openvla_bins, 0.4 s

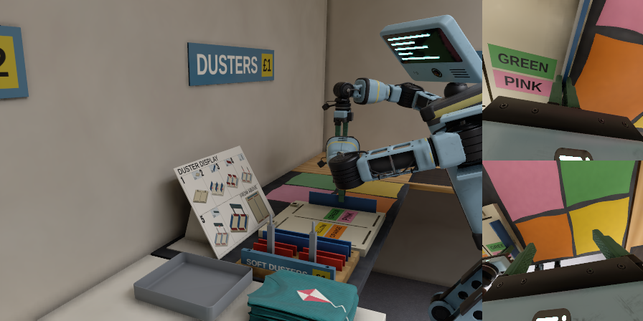R 443 -100 1832, 1 98 21, 47 -19 86, 110. L 387 146 1597, 1 98 21, 46 -19 87, 5. Base. Camera 551, -1 -98 -21

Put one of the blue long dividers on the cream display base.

128 128 128 128 128 128 255 128 131 128 128 128 128 1 128 128 128
